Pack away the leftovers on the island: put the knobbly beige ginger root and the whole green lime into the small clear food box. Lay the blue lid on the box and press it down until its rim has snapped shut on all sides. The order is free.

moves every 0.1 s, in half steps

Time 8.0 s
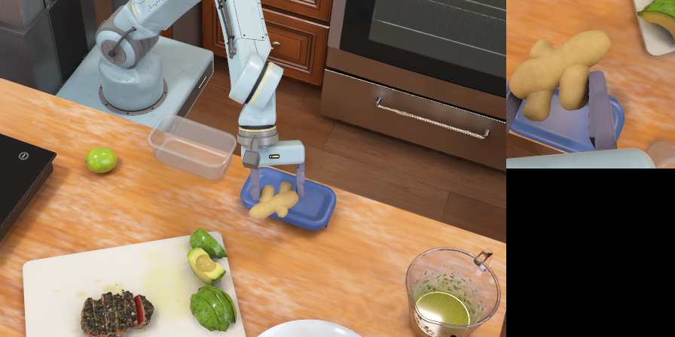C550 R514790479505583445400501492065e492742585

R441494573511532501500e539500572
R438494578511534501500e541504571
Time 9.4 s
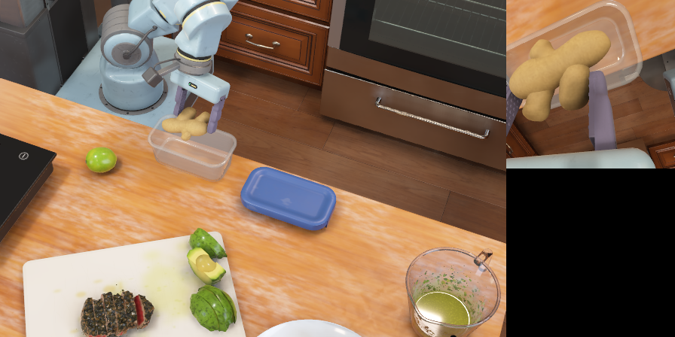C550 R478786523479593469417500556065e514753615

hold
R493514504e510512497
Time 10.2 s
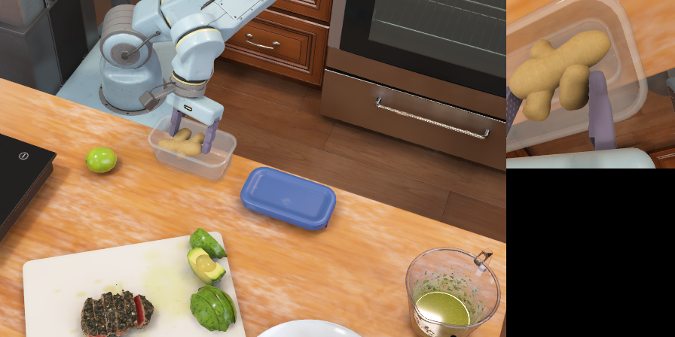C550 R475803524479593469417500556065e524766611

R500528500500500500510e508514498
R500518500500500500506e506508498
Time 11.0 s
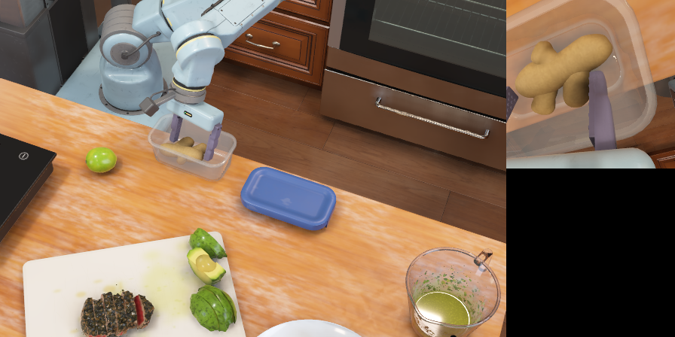C550 R475806524479593469417500556071e525767611

R498444501
R491424499
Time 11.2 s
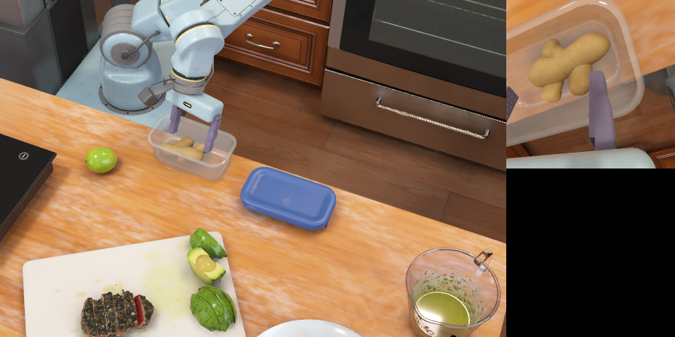C550 R474798524479593469417500556071e523764611

R484420495
R474444491495488504500
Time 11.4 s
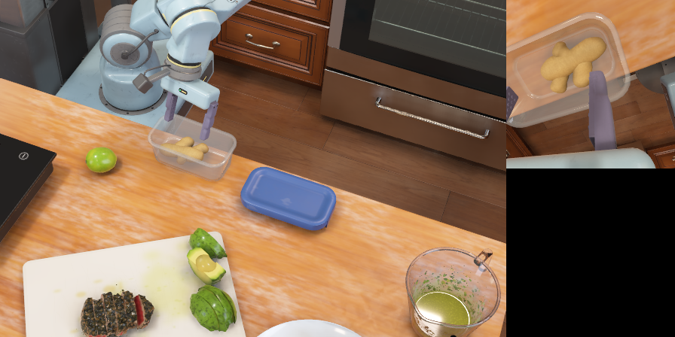C550 R473791524479593469417500556071e520760611

R467472489490476507500
R462490486486470509500
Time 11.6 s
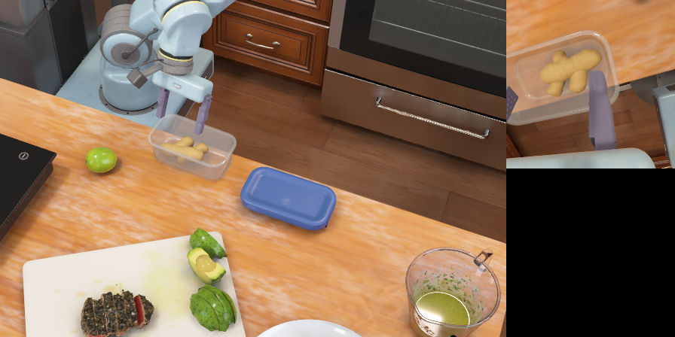C550 R470788523480591463412500548071e517756612

R453496483483468507500
R451500484483468507500e458456513
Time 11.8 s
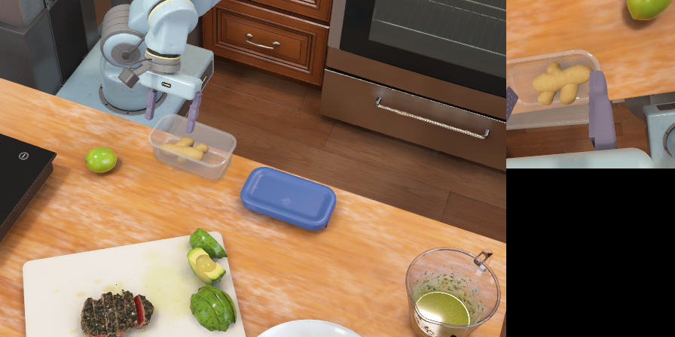C550 R463787520483587453406500534071e514753613

R451500484483468505500
R453500483485468505500
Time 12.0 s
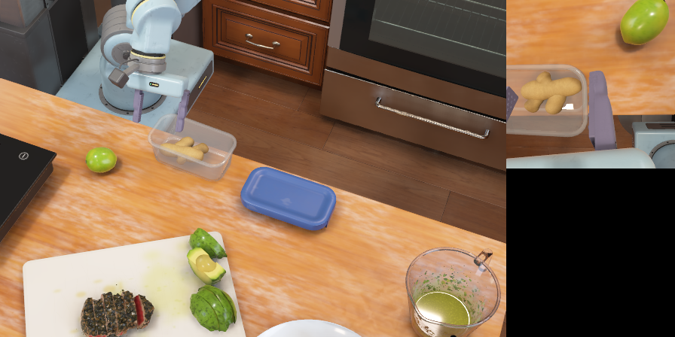C550 R458787518488584446402500522071e508747615

R453500483484468503500
R458500486484468501500
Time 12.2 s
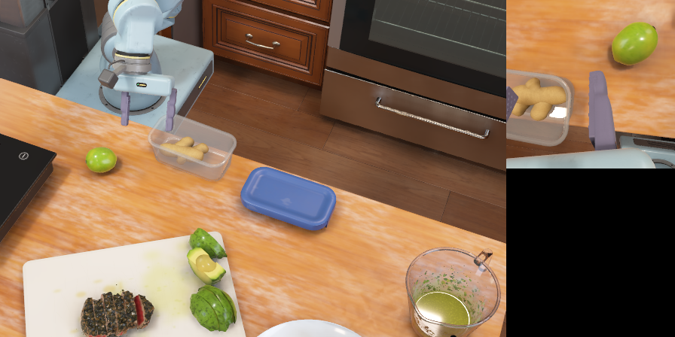C550 R453787516494580440401500510071e501741615

R460502487482468501500
R458506486482468501500
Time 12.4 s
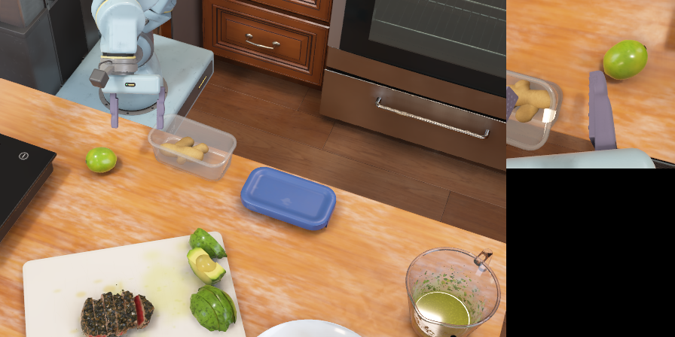C550 R449787515502576435400500497071e491734617

R451512484483470499500
R438522481485470498500e371452481
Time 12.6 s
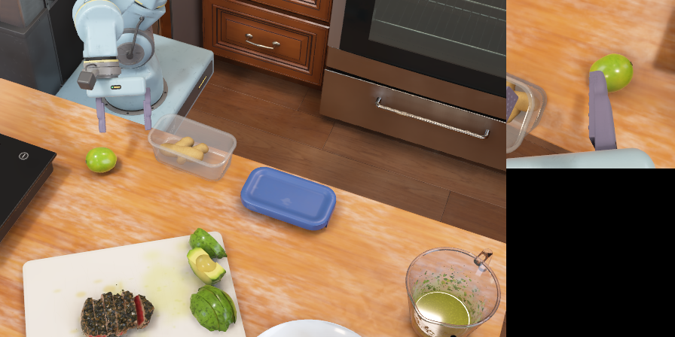C550 R444788513508572431401500489071e477728617

R429528480485470498500e372464466
R438526481487474498500e376474471
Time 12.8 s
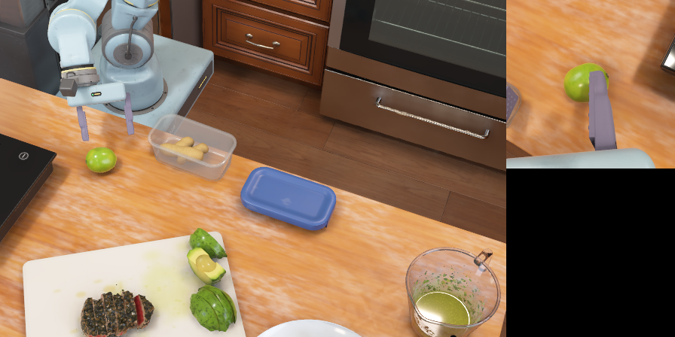C550 R434792511518567428403500475071e463724613

R457520488489480497500
R479512494
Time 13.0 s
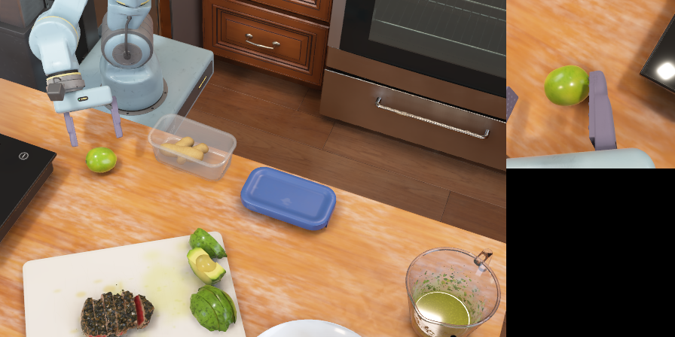C550 R431794509524564427405500469071e450722611

hold
hold
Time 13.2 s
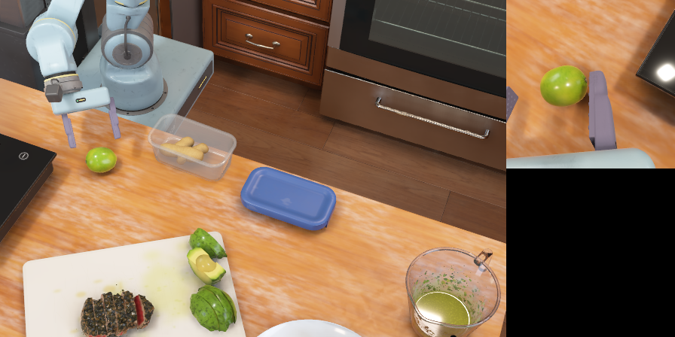C550 R431794509524564427405500469071e448721611

hold
R503520497
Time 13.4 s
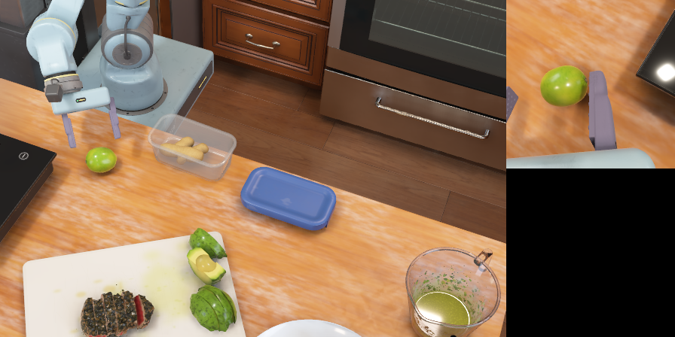C550 R431795509523564427405500469071e448721611

R508540493500498500500
R509544495
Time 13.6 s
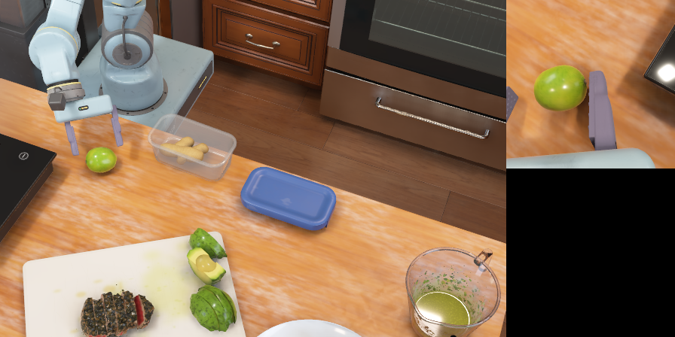C550 R432800508524564427405500468071e441721610

R511538496
R511534496
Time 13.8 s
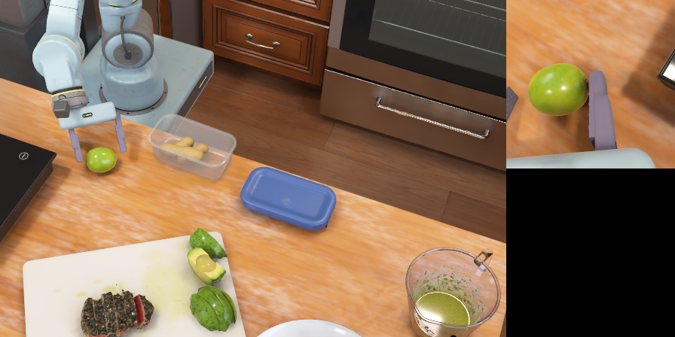C550 R433803508524564427405500468071e434722609

R508528498
R506516500
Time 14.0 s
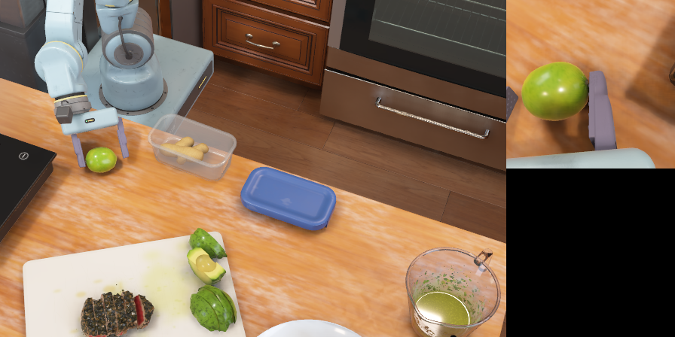C550 R434807508524564427405500468071e428722608

hold
hold
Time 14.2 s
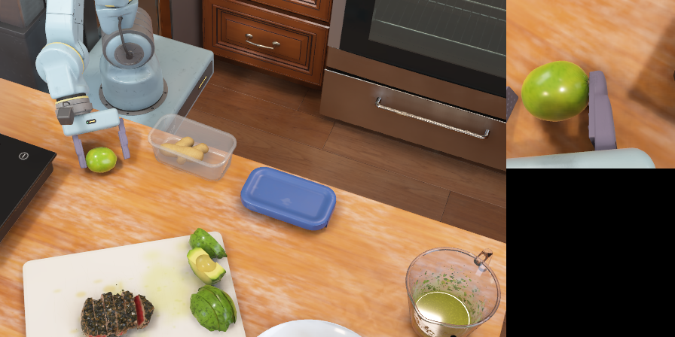C550 R434807508524564427405500468071e427722608

R500500500500500500482
hold
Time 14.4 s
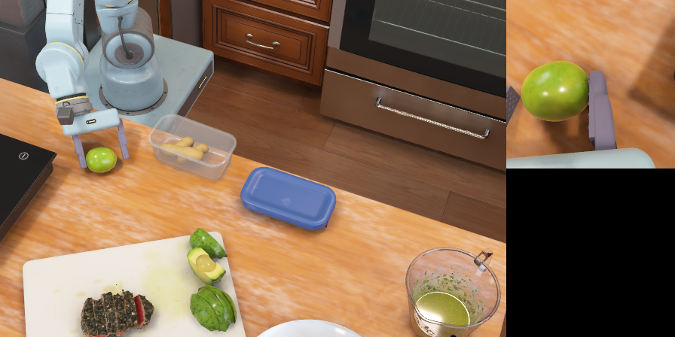C550 R434807508524564427405500468069e427722608

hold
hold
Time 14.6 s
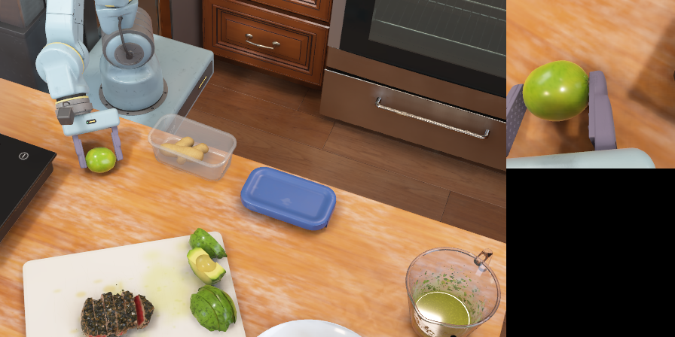C550 R434807508524564427405500468057e427722608

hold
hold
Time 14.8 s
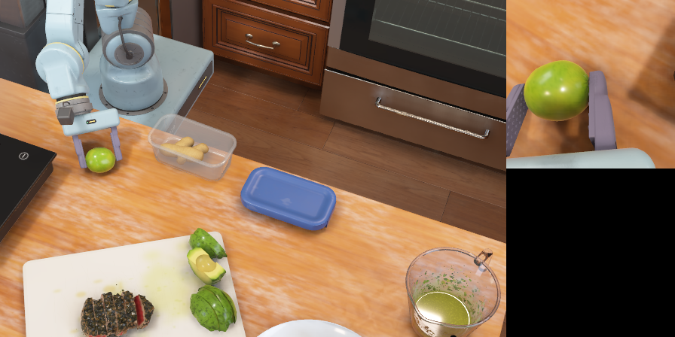C550 R434807508524564427405500468056e427722608

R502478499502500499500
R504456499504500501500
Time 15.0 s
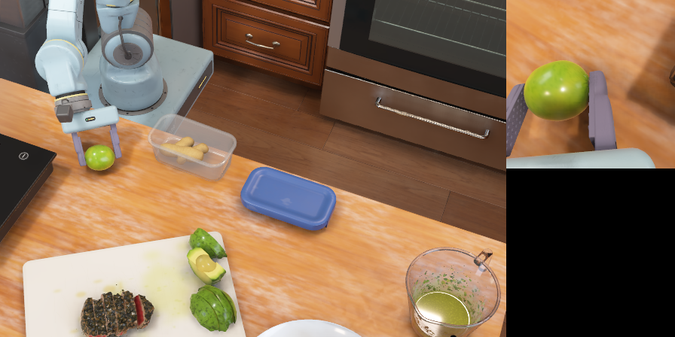C550 R434804508524565428405500468056e430722609

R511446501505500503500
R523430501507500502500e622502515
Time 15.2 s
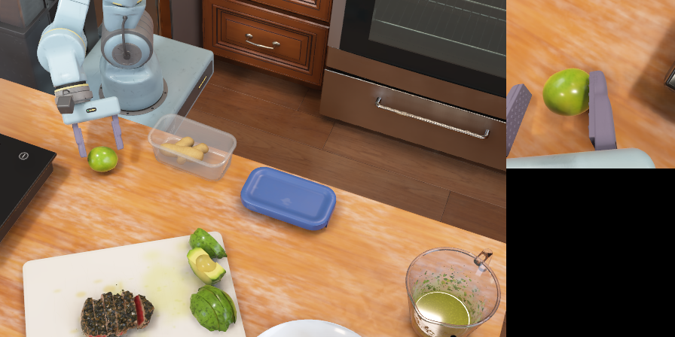C550 R436797508524567430405500468057e442721610

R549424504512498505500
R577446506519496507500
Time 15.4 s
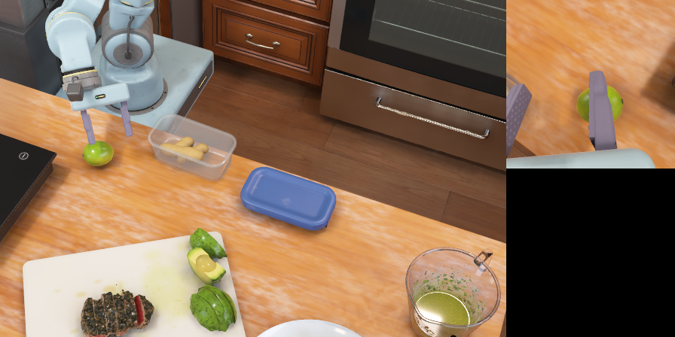C550 R440790508523570432405500468057e456722612

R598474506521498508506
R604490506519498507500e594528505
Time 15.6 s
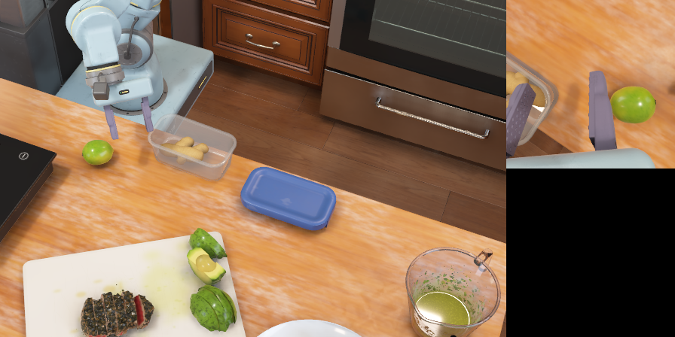C550 R454787509521577440406499467053e469725613

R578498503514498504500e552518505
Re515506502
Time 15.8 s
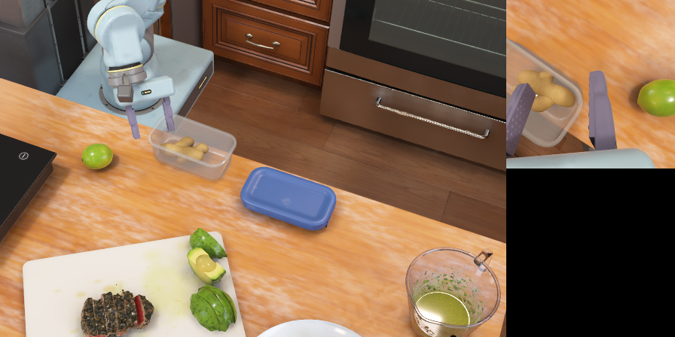C550 R461787510520580444406500466053e476727614

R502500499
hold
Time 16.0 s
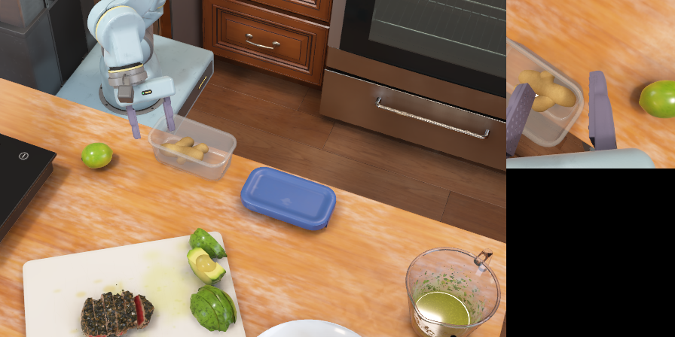C550 R461787510520580444406500466053e476728613

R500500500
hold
